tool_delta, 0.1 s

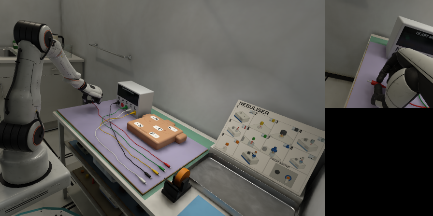R -406 575 1238, -13 94 31, 81 -8 57, 0, tips 24 51 155, 26 77 157, 9 62 95, -14 59 85, -30 58 77. Base. Camera 1424, 7 39 92, 99 -16 0

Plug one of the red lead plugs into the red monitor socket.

R490512492496499519501t501504499i501497498m500500501r500501500l501500500
